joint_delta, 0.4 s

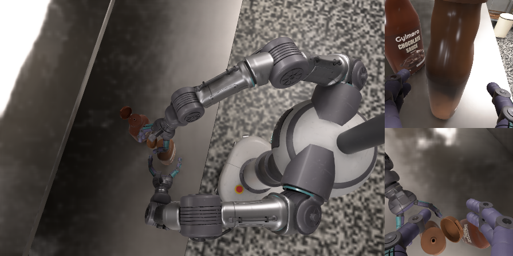R joints 134 -22 41 59 -5 -31 54, 409 175 240, 39 57 -72, 92 -32 23, 35, tips 0 -23 96, 8 23 97, -8 23 97. L joints 120 22 -13 95 77 -71 -66, 377 182 88, 33 -85 -40, -93 -36 0, 76, tips 0 44 96, 8 -43 97, -8 -43 97. Torso joints 362. Camera 245 262 999, 10 -22 -97, -92 -40 -1

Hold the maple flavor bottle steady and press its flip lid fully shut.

R453492486462494501483501t500499500i500500500m500500500 L468477547489534535491489t500496500i500506500m500506500
